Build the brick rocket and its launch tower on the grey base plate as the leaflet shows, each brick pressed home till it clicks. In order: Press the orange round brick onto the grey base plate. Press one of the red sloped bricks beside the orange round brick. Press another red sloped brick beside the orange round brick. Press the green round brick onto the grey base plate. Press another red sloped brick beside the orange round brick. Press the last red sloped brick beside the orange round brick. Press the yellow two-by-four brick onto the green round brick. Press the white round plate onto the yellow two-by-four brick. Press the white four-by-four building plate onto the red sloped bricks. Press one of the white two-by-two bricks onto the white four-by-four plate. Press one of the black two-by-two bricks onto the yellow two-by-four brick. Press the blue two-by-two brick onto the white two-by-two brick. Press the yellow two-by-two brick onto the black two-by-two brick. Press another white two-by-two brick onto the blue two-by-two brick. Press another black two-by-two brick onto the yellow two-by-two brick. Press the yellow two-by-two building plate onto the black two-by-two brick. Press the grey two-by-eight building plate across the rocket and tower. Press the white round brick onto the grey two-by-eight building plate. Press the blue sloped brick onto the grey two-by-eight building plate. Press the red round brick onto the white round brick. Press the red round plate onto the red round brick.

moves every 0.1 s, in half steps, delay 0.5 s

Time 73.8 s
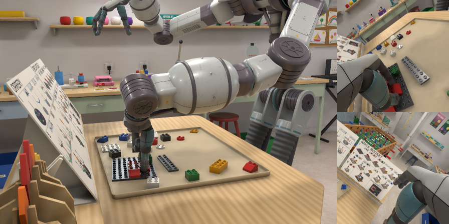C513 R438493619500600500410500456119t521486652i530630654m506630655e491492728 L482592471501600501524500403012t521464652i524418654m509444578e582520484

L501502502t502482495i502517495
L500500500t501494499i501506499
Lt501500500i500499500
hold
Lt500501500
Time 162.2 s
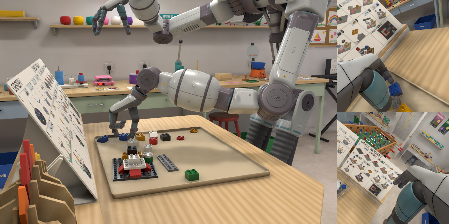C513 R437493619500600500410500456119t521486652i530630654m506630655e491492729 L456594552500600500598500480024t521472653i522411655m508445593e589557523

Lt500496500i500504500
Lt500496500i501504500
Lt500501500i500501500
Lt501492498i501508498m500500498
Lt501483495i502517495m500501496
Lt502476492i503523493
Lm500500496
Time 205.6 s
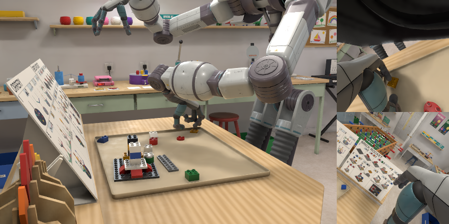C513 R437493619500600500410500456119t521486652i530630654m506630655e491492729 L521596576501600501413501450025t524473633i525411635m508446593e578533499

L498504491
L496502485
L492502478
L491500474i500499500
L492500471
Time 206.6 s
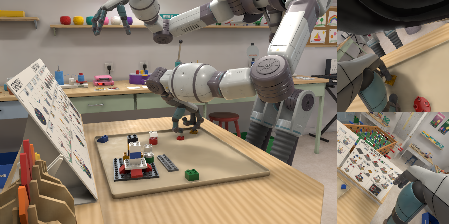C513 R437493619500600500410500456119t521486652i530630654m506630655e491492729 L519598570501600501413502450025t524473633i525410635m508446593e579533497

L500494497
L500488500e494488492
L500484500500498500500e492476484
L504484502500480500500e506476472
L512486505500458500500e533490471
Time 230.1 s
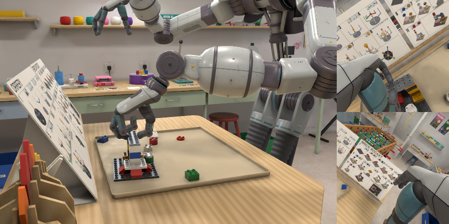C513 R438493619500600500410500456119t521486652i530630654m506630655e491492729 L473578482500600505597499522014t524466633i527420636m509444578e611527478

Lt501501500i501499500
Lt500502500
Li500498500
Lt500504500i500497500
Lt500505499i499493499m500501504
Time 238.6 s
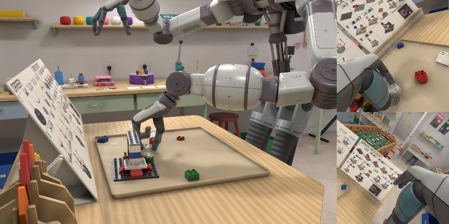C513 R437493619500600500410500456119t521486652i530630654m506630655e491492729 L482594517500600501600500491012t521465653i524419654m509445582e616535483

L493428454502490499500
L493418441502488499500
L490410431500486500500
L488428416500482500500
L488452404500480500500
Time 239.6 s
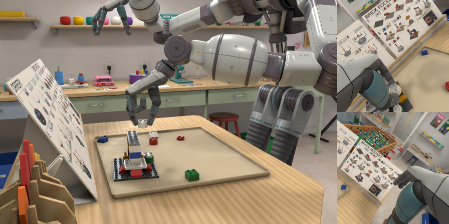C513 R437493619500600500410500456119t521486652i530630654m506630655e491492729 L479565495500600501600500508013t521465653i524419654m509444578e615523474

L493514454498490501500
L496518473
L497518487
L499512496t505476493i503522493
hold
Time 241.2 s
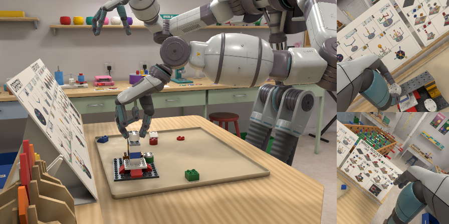C513 R437493619500600500410500456119t521486652i530630654m506630655e491491729 L476568470500600501598500522013t523465653i524419654m509444578e614520472

L500504500
L500506500
L500512500
L500518500
L500524500
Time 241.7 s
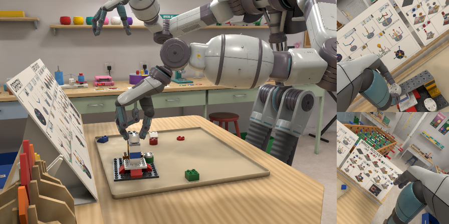C513 R437493619500600500410500456119t521486652i530630654m506630655e491491729 L476569470500600501598500522013t523465653i524419654m509444578e614520473

L500526500
L500524500
Lt502477493i503523493
hold
hold
hold
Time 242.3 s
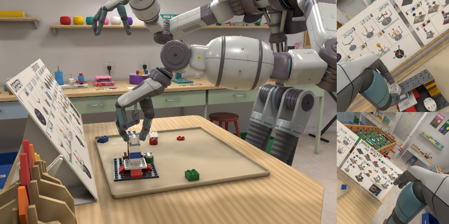C513 R438493619500600500410500456119t521486652i530630654m506630655e491491729 L476570470499600501598501522012t522465653i524419654m509444578e614521473

L500512500
L503502500500500500500t501482495i502517495
L502500499t500494499i500506499
Lt500501500i500501500
Li501500500
Lt501500500i501500500
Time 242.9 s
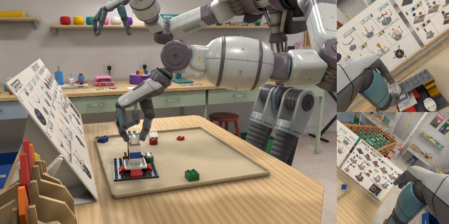C513 R438494619500600500410500456119t521486652i530630654m506630655e491492729 L476570470499600501598501522012t522464653i524419654m509444578e614521473

Lt500501500i500500499
Lt500502500i499499500
Li499499500
L501500502i500499500
L501488502t500504500i500496500m500501504
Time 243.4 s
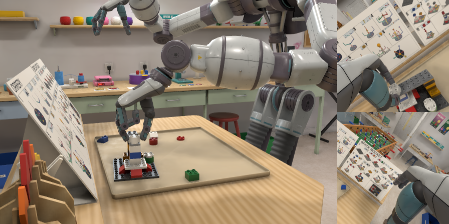C513 R437493619500600500410500456119t521486652i530630654m506630655e491491729 L476570470499600501598501522016t522467653i524417654m509444578e615521473

L500476500i499496500m500502508
L498460501m500502509
L496456511t500502500m500500508
L485470535m500499506
L475494564502502499500
L464512589502504499500i500499500m500500502
L459514601500504500500e452524527
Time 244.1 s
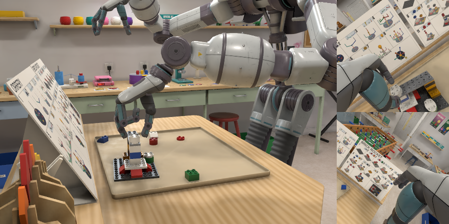C513 R437493619500600500410500456119t521486652i530630654m506630655e491491729 L476566471499600501598501522022t521472653i523412655m509447586e615520472

L457518608500504500500m500500501
L458526610499504498500
L458534610500504500500
L457540608500504500500
L458546607500504500500
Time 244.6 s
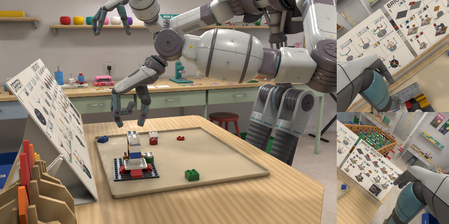C513 R437493619500600500410500456119t521486652i530630654m506630655e491491729 L469564487499600501598500520024t521473653i522411655m509446592e607523476

L459546604500504500500
L463544597500504500500e452526552
L466542590e457522548
L468536581498502501500
L473536571500504500500
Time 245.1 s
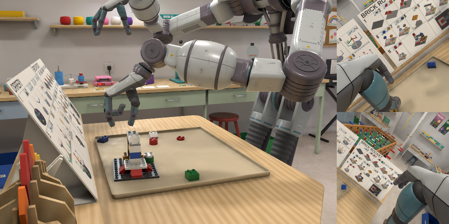C513 R437493619500600500410500456119t521486652i530630654m506630655e491492729 L459572514500600501599500517024t521473653i522411655m509446593e593532488

L475528562
L479524553500502500500
L483520545
L487514534
L492508519
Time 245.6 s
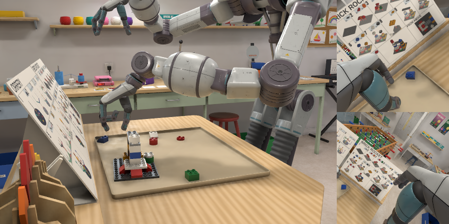C513 R437493619500600500410500456119t521486652i530630654m506630655e491492729 L450583536501600501599499514024t521473653i522411655m509446593e582538500

hold
hold
hold
L502506499500502500500
L503512500
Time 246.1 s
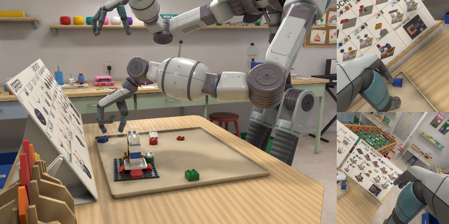C513 R437493619500600500410500456119t521486652i530630654m506630655e491492729 L446587547501600501599499513024t521473653i522411655m509446593e577540508

L503516500
L500514500
L500510500
L501508502
L506504501
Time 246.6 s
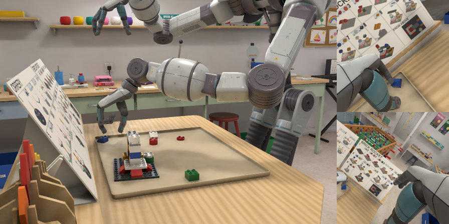C513 R437493619500600500410500456119t521486652i530630654m506630655e491492729 L446588546501600501599499512024t521473653i522411655m509446593e577540508

L512502498
L514502499
L514500499i499501500
L510496500
L504494499
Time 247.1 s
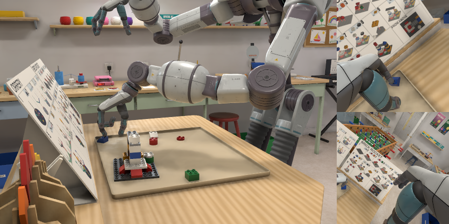C513 R437493619500600500410500456119t521486652i530630654m506630655e491492729 L446591547501600501599499512024t521473653i522411655m509446593e578541508

L499488498
L497484500500496500500
L490486500500476500500e486502514
L486492501500456500500
L480498501500444500500
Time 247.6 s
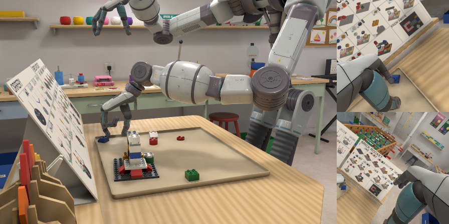C513 R437493619500600500410500456119t521486652i530630654m506630655e491492729 L449590546501600501599499512024t521473653i522411655m509446593e580542507

L478500502498440501500
L478500502497440500500
L480500501497440500500
L482500500497438500500e451500566
L482502500497438500500e448494566
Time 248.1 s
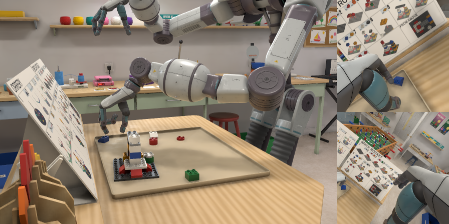C513 R437493619500600500410500456119t521486652i530630654m506630655e491492729 L447588546501600502593499536024t521473653i522411655m509446593e576544513

L480500501497440500500e447490567
L483500501499444498500e449488567
L490500503499464498500e466490544
L496500501497484500500
hold
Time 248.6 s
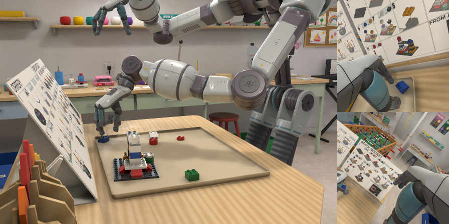C513 R437493619500600500410500456119t521486652i530630654m506630655e491492729 L442588546500600501562499578024t521473653i522411655m509446593e566546529

hold
hold
L493498504500502500500i500501500
L485498507500504500500t500495499i501505499m500500499
L488498507500504500500t500499500i500502500m499500500
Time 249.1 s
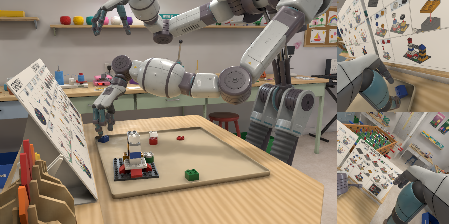C513 R437494619500600500410500456119t521486652i530630654m506630655e491492729 L439589546501600501539499592024t521473653i522411655m509446593e559544538

Lt500497500i500503500
Lt501492499i501508499m500500497
Lt500499500i500501500m500500501
Lt499503500i499496500
L499506498t499505501
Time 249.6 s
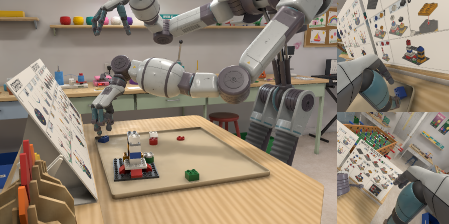C513 R437493619500600500410500456119t521486652i530630654m506630655e491492729 L437588547501600501541499591020t522470653i523414654m509446592e557543539

L499514498
L500522500
L500524500
L500522500
L500518500
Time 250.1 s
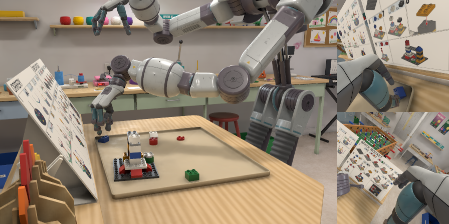C513 R437493619500600500410500456119t521486652i530630654m506630655e491492729 L437588547501600501541499591020t521470653i522414654m508446593e558543539

L500514500
hold
hold
Lt500496500
Lt500493500i500504500
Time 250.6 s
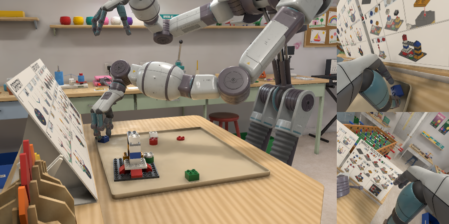C513 R437493619500600500410500456119t521486652i530630654m506630655e491492729 L437594547501600501541499591021t521471653i522413654m508446593e558544540

hold
Lt500495500
Lt500500499i500499500
Lt501492498i501508498m500500498
Lt502483495i503518495m500501496
Lt502477493i504524493
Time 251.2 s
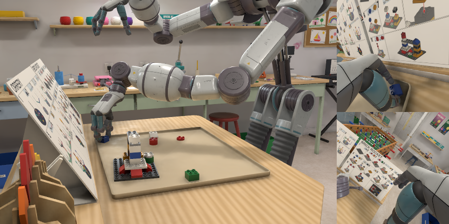C513 R437493619500600500410500456119t521486652i530630654m506630655e491492729 L437595547501600501541499591016t521466653i523415655m508446593e558544540

Li503522494m500500496
Lm500500496
Lm500500496
Lm500500496
hold
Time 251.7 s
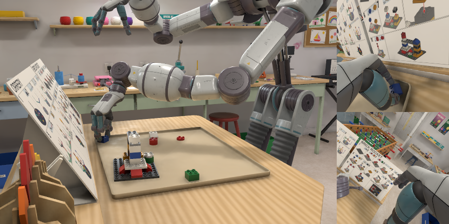C513 R437493619500600500410500456119t521486652i530630654m506630655e491492729 L437595547501600501541499591011t522464653i523417654m508446590e558544540

Lm500500496
L500494500
L502482499m500499497
L505470491500504500500
L512464480500510500500
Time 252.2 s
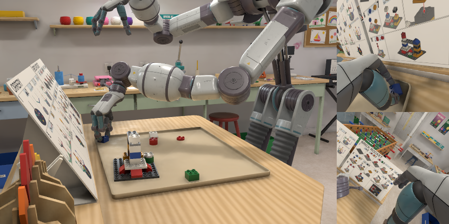C513 R437493619500600500410500456119t521486652i530630654m506630655e491492729 L437595547501600501541499591011t521463653i523418654m508446584e558544540

L524462463500518500500m500499499e530502445
L534460446500526500500e544502425
L542460432502532499500e559500408
L549458421502538499500e571496398
L556454410502542499500e580490390
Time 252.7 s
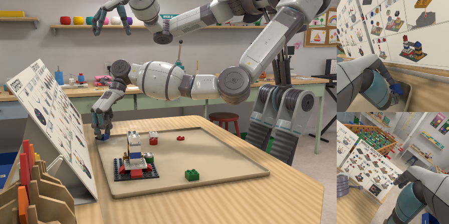C513 R437493619500600500410500456119t521486652i530630654m506630655e491492729 L438590545500600500543500590012t521463653i523418654m509445580e560544537

L561450404501546502500e588482386
L562452405503546500500e590474390
L560456409502546499500e588466399
L555458416502542499500e580462411
L549460421503538500500e573460422
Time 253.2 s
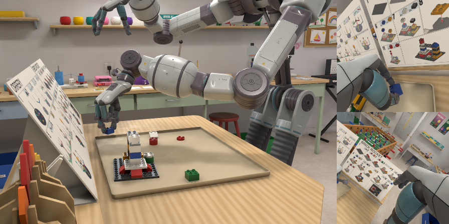C513 R437494619500600500410500456119t521486652i530630654m506630655e491492729 L448580530501600500565500576012t521463653i523418654m509444579e575544514

L544470430503534500500
L539474437502530499500
L532488448502524499500
L524502457502520499500
L516516472501514502500
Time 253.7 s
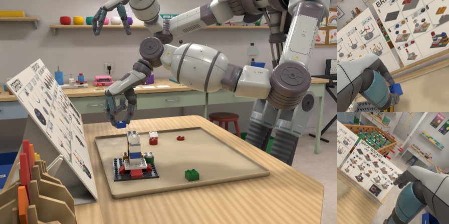C513 R437493619500600500410500456119t521486652i530630654m506630655e491492729 L463568508500600500589500546012t521463653i523418654m509444579e595535490

L509520485
L503518497
L500510500
hold
hold
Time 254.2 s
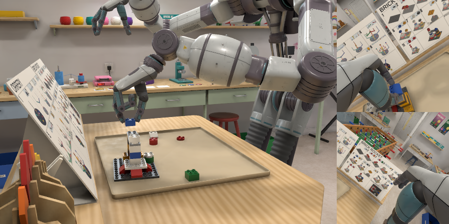C513 R437493619500600500410500456119t521486652i530630654m506630655e491492729 L471564495500600500597499525012t521463653i523418654m509444579e606530481

hold
hold
L502502499500498497500
L502506499
L500508500t504478493
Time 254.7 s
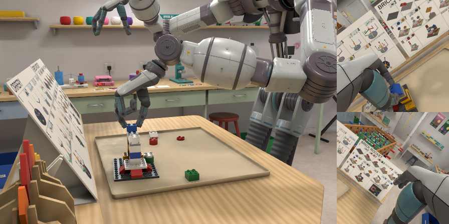C513 R437493619500600500410500456119t521486652i530630654m506630655e491492729 L472567494500600501597500524012t521463653i523418654m509444579e608530481

hold
L500504500
hold
L500504500
hold
L500506500
L500512500
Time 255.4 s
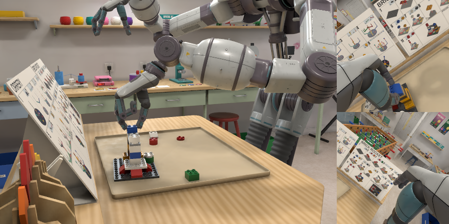C513 R437493619500600500410500456119t521486652i530630654m506630655e491492729 L472568494501600501597499524012t522463653i523418654m509444579e607531482

L500518500
L501522502500500500500
L501526502
L500524500
Lt502478493
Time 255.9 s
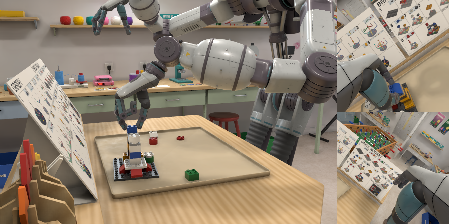C513 R437493619500600500410500456119t521486652i530630654m506630655e491492729 L472569494501600501597499524012t522463653i523418654m509444579e607531482

hold
hold
hold
L502510499500500500500
L503500500t502483496i503516496
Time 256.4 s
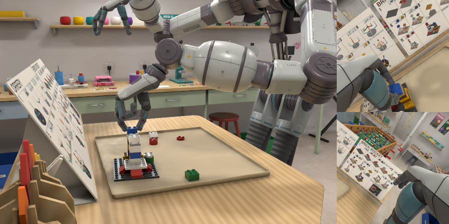C513 R438493619500600500410500456119t521486652i530630654m506630655e491492729 L472570494500600500597500524012t521463652i523418654m509444579e608531482

L503500500t501494499i501506499
Lt500501500i500501500
Li499500500
Lt500501500i500500499
L500500500i500500499
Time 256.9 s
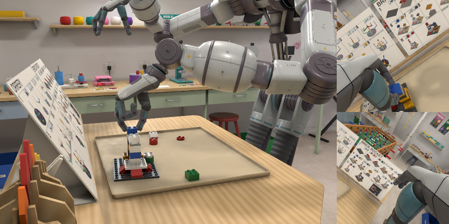C513 R438494619500600500410500456119t521486652i530630654m506630655e491492729 L472570494499600500597501524012t521463652i523417654m509444579e608532482

Lt500501500
hold
L500498500t500502499i500499500
L500488500t500503499i499496500
L501476502t500502500
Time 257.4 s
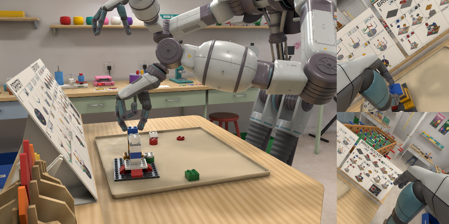C513 R437493619500600500410500456119t521486652i530630654m506630655e491492729 L472570494500600500597500524015t521465653i523415654m508444579e609531482

L503464510500504500500t501504501i500498501m500501506
L508464522500510500500m500500507
L514488545502520499500t500503501m500500507e506492492
L520522569502528499500m500500507e513502497
L526548585502534499500t500501500m500500503
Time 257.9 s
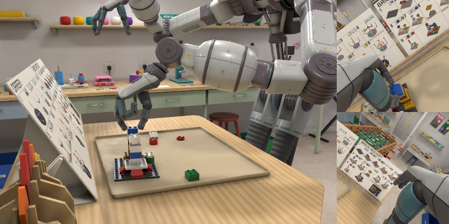C513 R437493619500600500410500456119t521486652i530630654m506630655e491491729 L472568494500600501597500524019t521468652i522413654m509444579e608531481

L528556591500538500500m500500503
L526556592500538500500m500500503
L527556589502536499500
L525552581502532499500m500500502
L522546570502530499500
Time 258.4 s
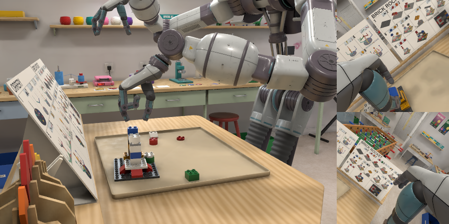C513 R437493619500600500410500456119t521486652i530630654m506630655e491492729 L475566505500600501600500509024t521472653i522412655m509445589e610530480

L520540562502526499500
L518534553502522499500
L511528542500518500500
L509522534500514500500
L505514519500508500500
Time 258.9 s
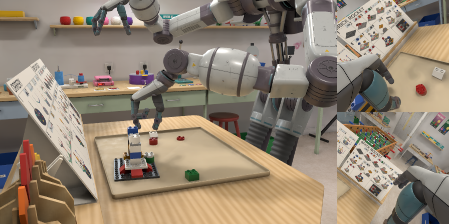C513 R437493619500600500410500456119t521486652i530630654m506630655e491492729 L482579526500600500598500478024t521472653i523412655m509446592e613535484

hold
hold
hold
L500510500
L500520500
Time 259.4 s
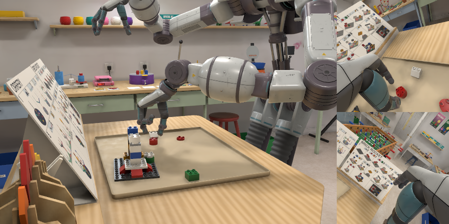C513 R437493619500600500410500456119t521486652i530630654m506630655e491492729 L486586538501600500593499462024t521472653i523412655m509446593e612537486

L500530500
L500530500
L501526502
L500518500
hold
L500504500
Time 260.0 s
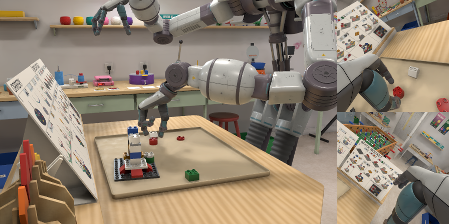C513 R437493619500600500410500456119t521486652i530630654m506630655e491492729 L486589538501600500592499462024t521472653i523412655m509446593e613538486

hold
L500500500t500497500i500504500
Lt500495500i500506500
Li500506500
Lt500496500i501506500
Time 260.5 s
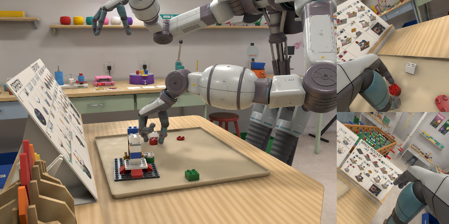C513 R437493619500600500410500456119t521486652i530630654m506630655e491492729 L486594538501600500592499462024t521472653i523412655m509446593e613539487

Lt500496500i501506500
Lt500497499i500504499
Lt501488497i502513496m500500497
Lt502479494i503521493m500501496
Lt502476493i504523492m500500496
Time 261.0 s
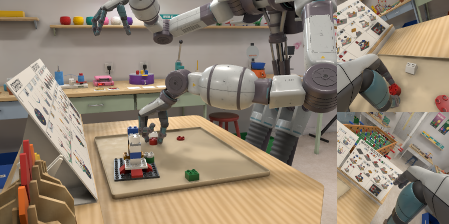C513 R437493619500600500410500456119t521486652i530630654m506630655e491492729 L486594538501600500592499462016t521468653i523417655m509446593e613539487

Lt502476493i504523492m500500496
Lm500500496
Lt503476493m500500496
Lm500500496
L500498500
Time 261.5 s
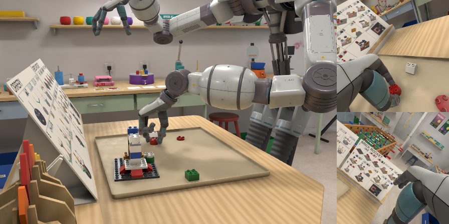C513 R437493619500600500410500456119t521486652i530630654m506630655e491492729 L486594538501600500592499462013t521466653i523421655m509446590e613539487

L500488500m500500496
L500476497
L498466488500496500500
L497460474500492500500m500499498
L494454458500488500500
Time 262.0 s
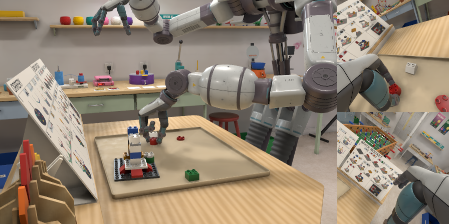C513 R437493619500600500410500456119t521486652i530630654m506630655e491492729 L486594538501600500592499462013t521466653i523421655m509446583e613539487

L491450442500486500500
L489446426502482499500
L487442415502478499500
L487438405500474500500
L487436402500474500500
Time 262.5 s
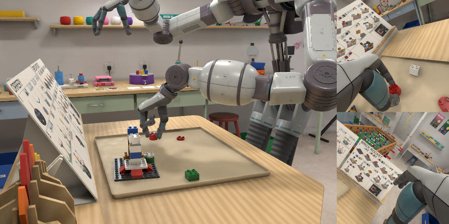C513 R437493619500600500410500456119t521486652i530630654m506630655e491492729 L485587535501600500594499465013t521466653i523421655m509445579e613536485

L486434401500474500500
L484436399497474500500e496462473
L486452401497474500500e497466477
L485466403499474498500
L488482409500474500500
